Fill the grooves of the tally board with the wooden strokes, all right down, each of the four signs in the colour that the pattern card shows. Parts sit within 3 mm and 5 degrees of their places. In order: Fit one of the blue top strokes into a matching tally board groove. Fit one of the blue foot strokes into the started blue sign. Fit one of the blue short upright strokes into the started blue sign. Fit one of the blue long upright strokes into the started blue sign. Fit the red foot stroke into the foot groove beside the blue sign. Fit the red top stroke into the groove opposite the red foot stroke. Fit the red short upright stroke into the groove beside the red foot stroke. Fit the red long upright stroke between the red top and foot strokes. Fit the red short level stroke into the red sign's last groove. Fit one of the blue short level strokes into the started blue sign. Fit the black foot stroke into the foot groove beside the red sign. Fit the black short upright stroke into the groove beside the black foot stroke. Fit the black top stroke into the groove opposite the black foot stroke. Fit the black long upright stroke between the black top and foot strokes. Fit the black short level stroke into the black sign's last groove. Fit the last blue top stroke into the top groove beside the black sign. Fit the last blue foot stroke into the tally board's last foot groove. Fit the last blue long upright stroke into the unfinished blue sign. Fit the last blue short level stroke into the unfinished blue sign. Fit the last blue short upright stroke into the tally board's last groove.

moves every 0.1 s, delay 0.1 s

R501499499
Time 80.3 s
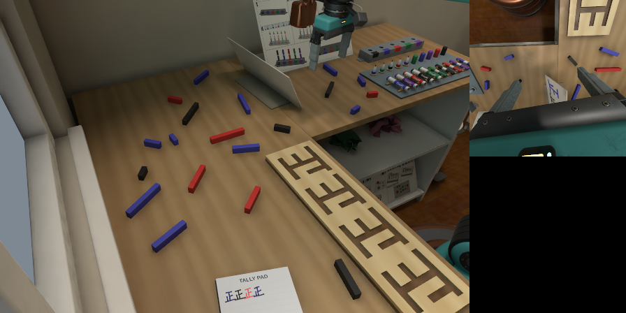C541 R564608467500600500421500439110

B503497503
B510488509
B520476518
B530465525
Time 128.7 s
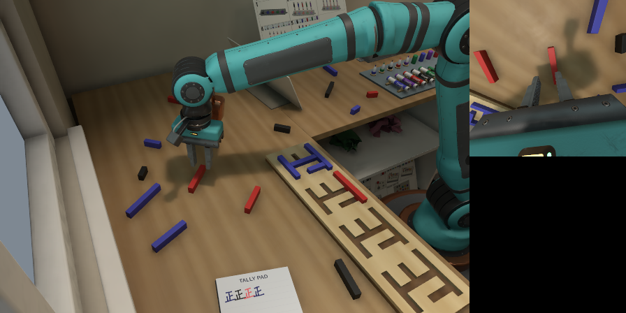C541 R477650408501600500404501529030

hold
hold
hold
hold
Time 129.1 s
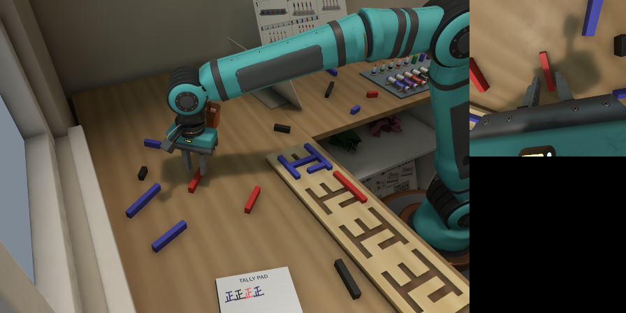C541 R475653409500600500405500530030

R501506500
R501514500
R502517500
R502514500
R502508500
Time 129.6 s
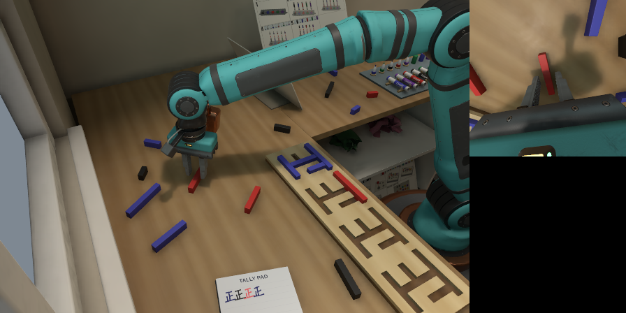C541 R475657409500600500405500530030

hold
hold
hold
hold
R501498500500500500470
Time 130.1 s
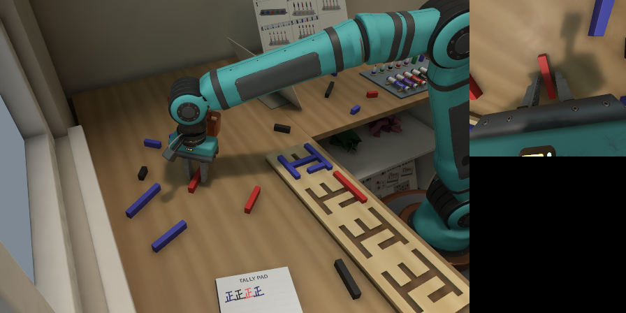C541 R475659409500600500405500530030

hold
hold
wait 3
R501487500
R504474500
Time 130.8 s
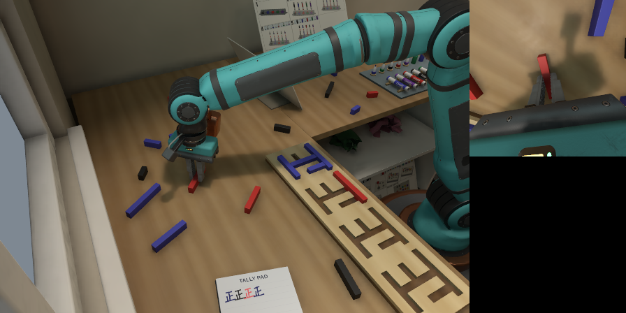C541 R475659409500600500405500530013

R514461497500497500500
R528457493500492500500
R546465487500487500500
R559477484500483500500
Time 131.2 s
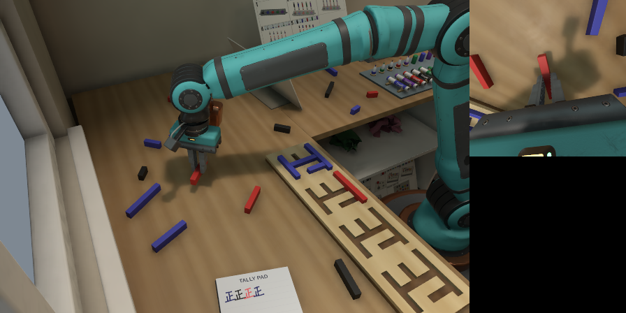C541 R479650408500600500404500527013

R568488481500481500500
R570493481500480500500
R571495481500479500500
R571497481500479500500
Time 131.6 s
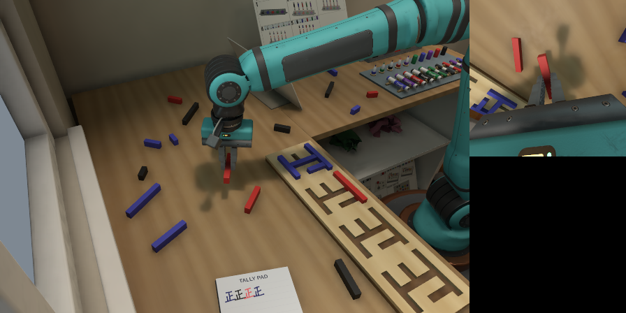C541 R502644401500600500400500504013

R571499481500479500500
R571500481500480499500
R571501481500480499500
R570503481500480499500
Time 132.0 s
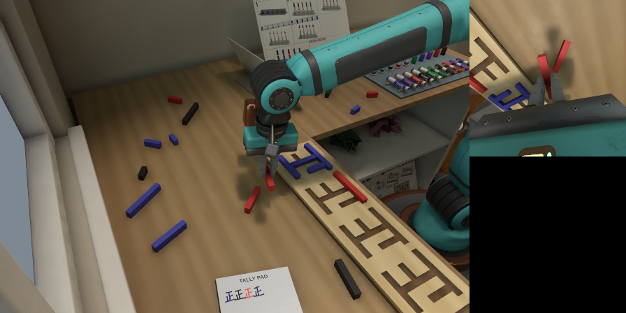C541 R522644394500600500402500482013

R564506483500482500500
R555510485500484500500
R540512489499488500500
R526513493499492500500
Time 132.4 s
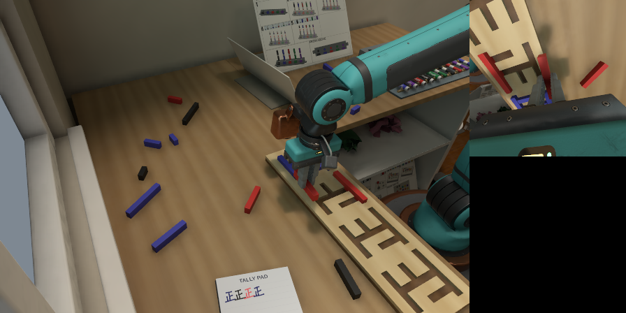C541 R543646388500600501408500462013

R514509496
hold
R503500500
hold
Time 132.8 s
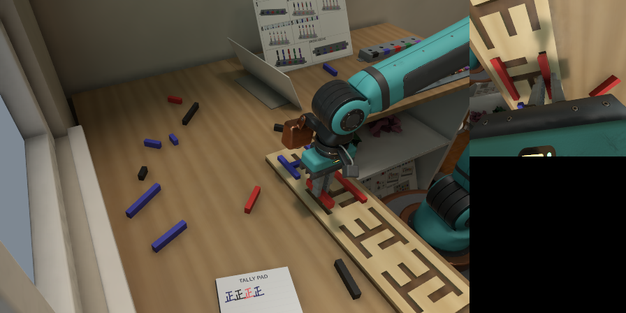C541 R550650386500600500411500455013

hold
R501501500
R501504500
R501509500
R501513500
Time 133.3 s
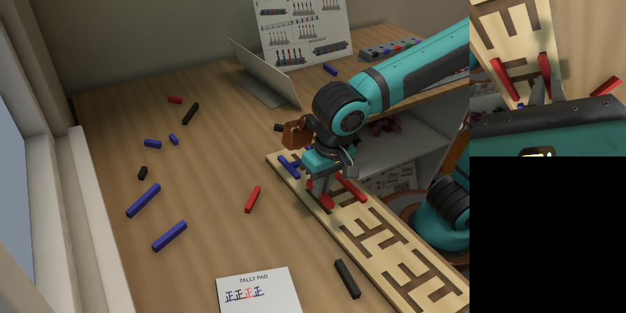C541 R550651386500600500411500455013

R502515500
R502514500
R501509500
hold
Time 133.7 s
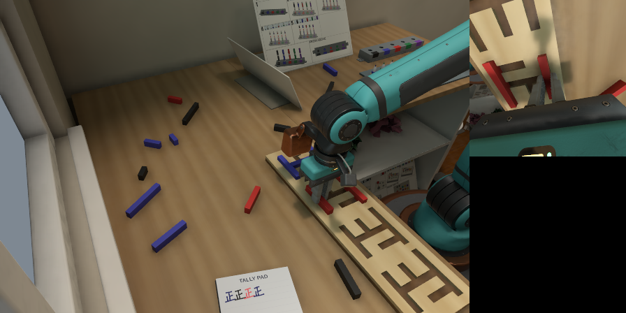C541 R550656386500600500411500455013

hold
hold
R501499501500500500517
hold
hold
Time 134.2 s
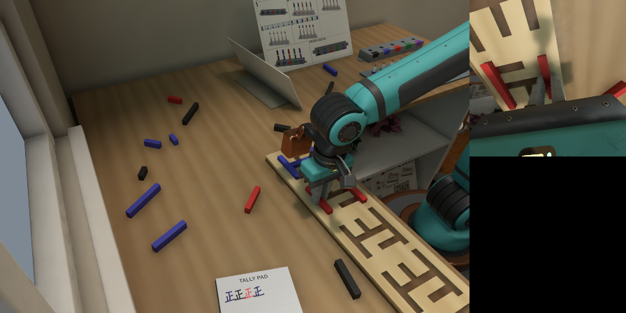C541 R550657386500600500411500455021

R502499500
R502493500
R501483501
R494472507500499500500
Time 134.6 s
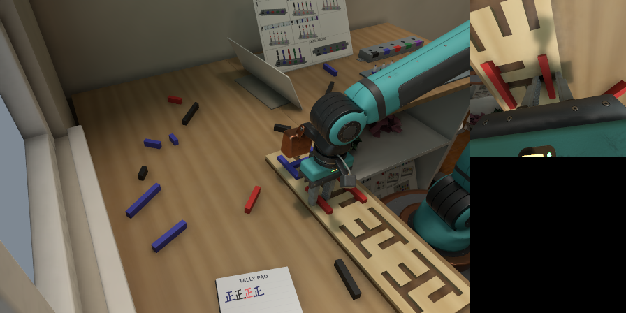C541 R550655386500600500411500455030

R484465519500496500500
R472468532500494500500
R463477542500492500500
R458487549501491500500
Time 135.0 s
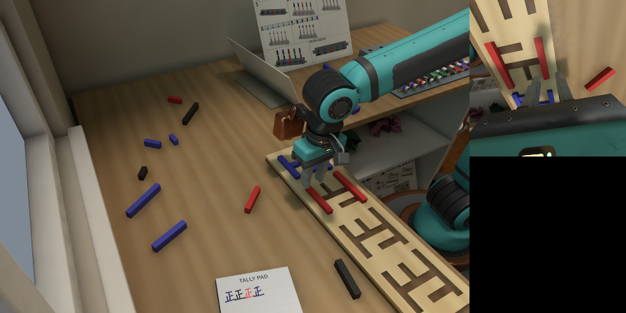C541 R542645395500600499413500450030

R455493552501491500500
R455494553501491500500
R454495553500491501500
R454495553500491501500
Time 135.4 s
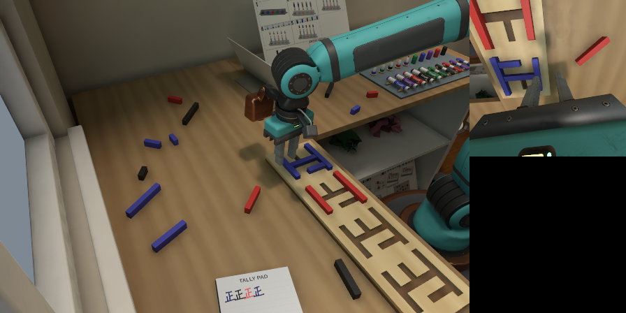C541 R529643410501600500418500442030

R454496553501490501500
R454496553501490501500
R455497553501490500500
R455497553500491500500
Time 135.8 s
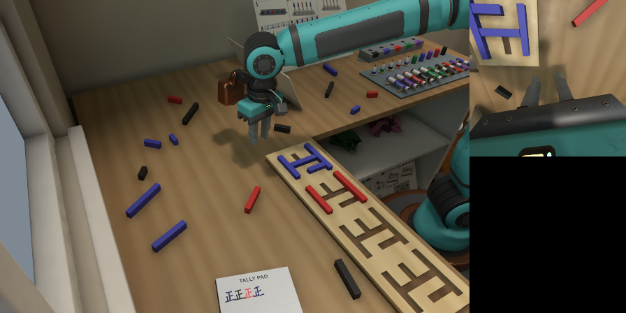C541 R512642430500600500426500433030

R454498553500491500500
R454499553501491501500
R454499553501490501500
R455500553501490501500
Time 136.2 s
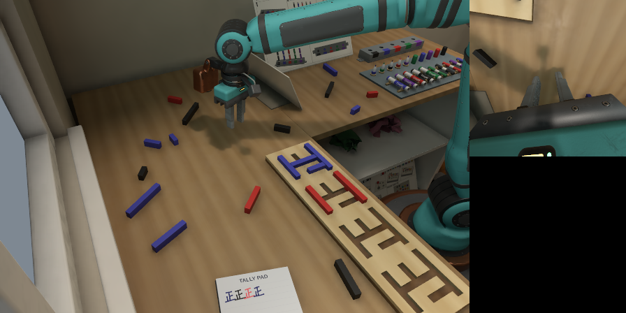C541 R499642446500600499433500426030

R455500553500491501500
R454501552500491500500
R454501553500491500500
R455502552501490500500
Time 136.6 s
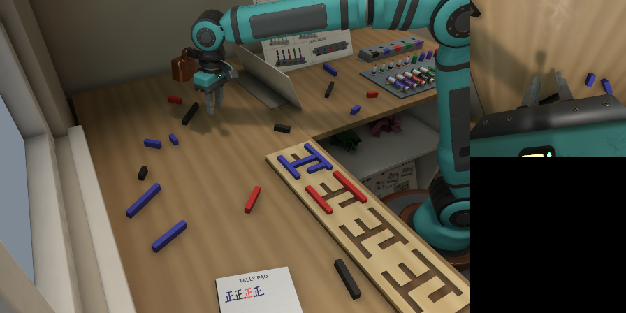C541 R482642466501600499442500418030

R455503553501491501500
R455503552501491501500
R455503552500491501500
R455504553500491500500
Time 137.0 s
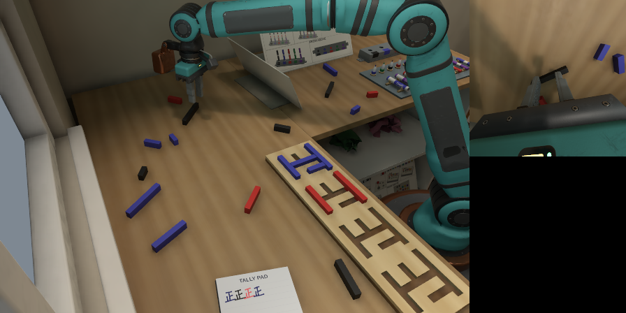C541 R469643482500600500450500413030

R455505552500490500500
R459509548500491500500
R465516540500493501500
R475520530501495501500
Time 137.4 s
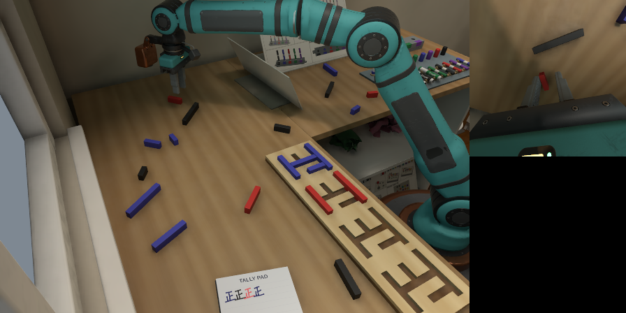C541 R454646499501600499460500408030

R486521518
R494516508
R499509502
hold
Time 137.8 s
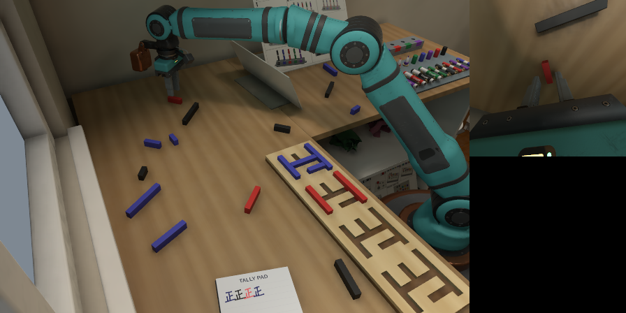C541 R449653505500600500463500407030

R501500500
hold
hold
R501506500
R502513500500499500500
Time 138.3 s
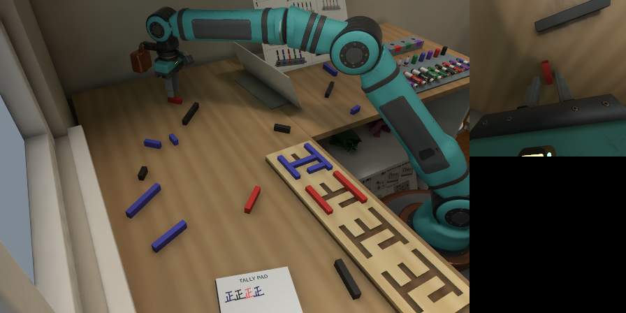C541 R449653506500600500463500407030

R502516500
R501513500
R501507500
R501503500
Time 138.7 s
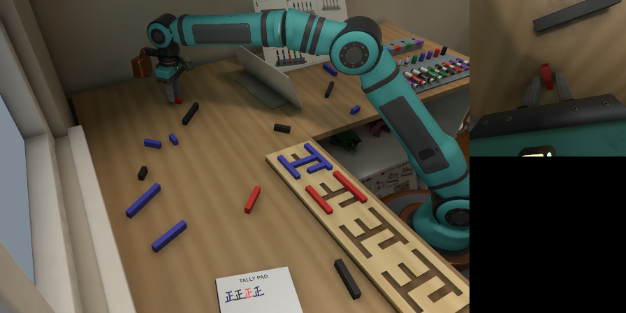C541 R449659505500600500464500407030

hold
hold
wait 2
R501498500500500500470
hold
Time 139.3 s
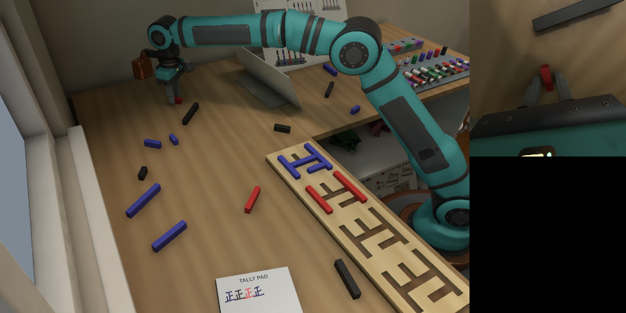C541 R449659505500600500464500407030

hold
hold
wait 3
R502487500
R503475499
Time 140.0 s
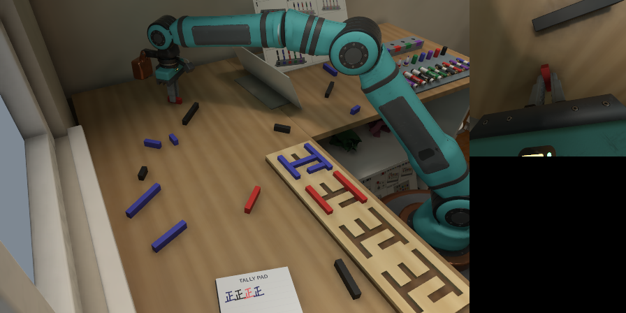C541 R449659505500600500464500407013

R511461492500498501500
R520457482500497500500
R532464469500494500500
R542477460500492500500
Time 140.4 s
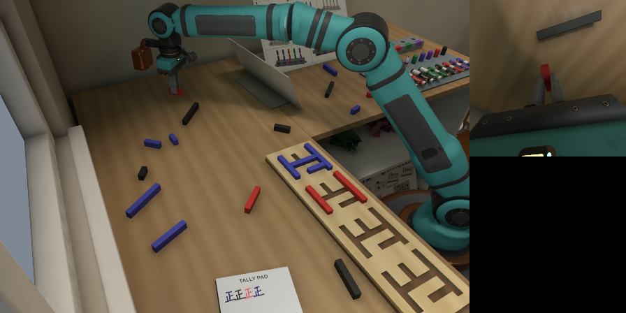C541 R454647501500600501467500406013

R549488454499490500500
R552492452499490500500
R552493451499490500500
R552494451500491500500
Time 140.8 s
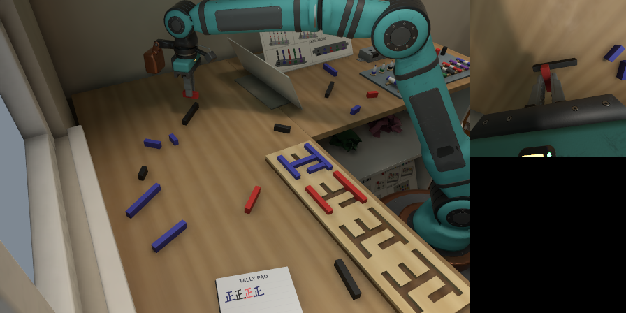C541 R467644487500600500477500403013

R552494452500491500500
R552494451500490500500
R552495451499490500500
R552496451499490499500
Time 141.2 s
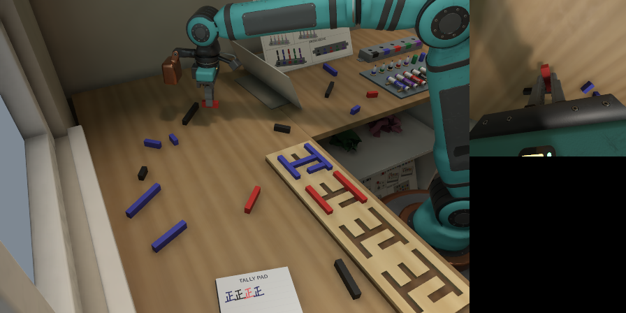C541 R484642470500600501488501401013

R552496451499490499500
R552496451500490500500
R552497451500490500500
R552498451500490500500
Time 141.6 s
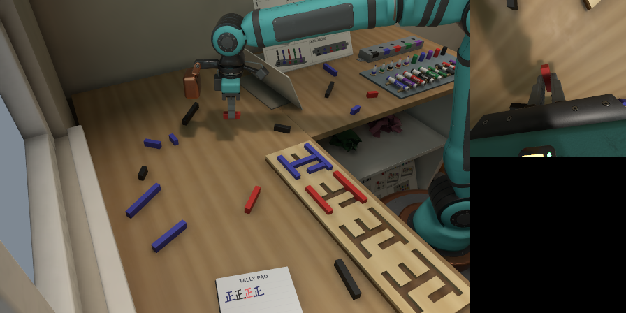C541 R500642453500600500499500400013

R551499452499490500500
R552499452499491500500
R552499451499491500500
R552500451499490500500
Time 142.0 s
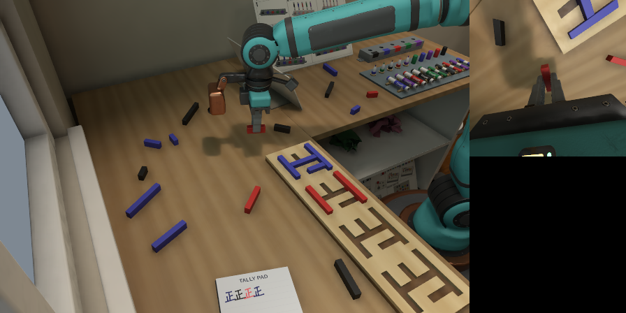C541 R517642436500600500511500401013

R552501451500490499500
R552501451500490499500
R551501451499490500500
R551502451499490500500
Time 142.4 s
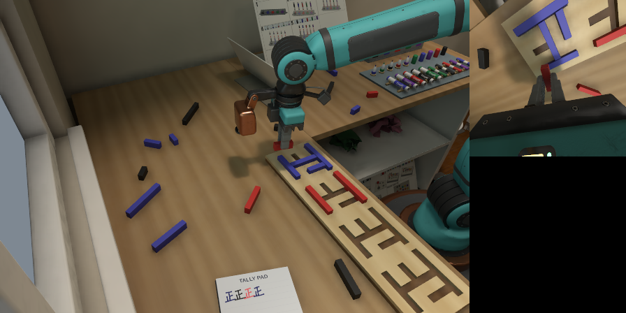C541 R535643417500600501524501403013

R551502452499490500500
R552503451499490500500
R552503451499490500500
R551504452499491499500
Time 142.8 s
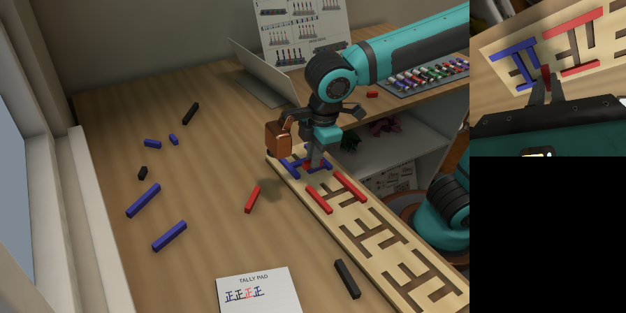C541 R552644401499600500535501406013

R546506456499492499500
R540510462499493499500
R529512473499495500500
R519513482500496500500
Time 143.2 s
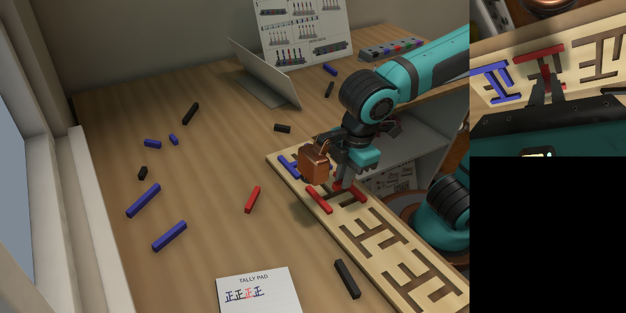C541 R565647387500600500543500410013

R510510491
hold
hold
hold
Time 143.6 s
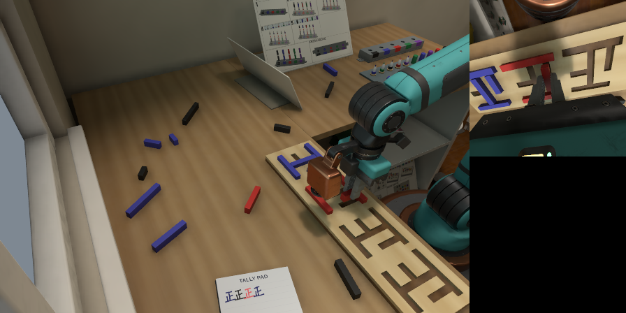C541 R568650385500600500545500411013

hold
R501501500
R501503500
R501509500
R501513500
R501515500
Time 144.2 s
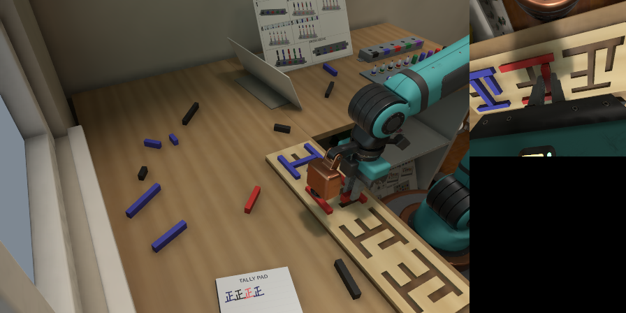C541 R568652385500600500545500411013

R501513499
R501509500
R501504500
hold
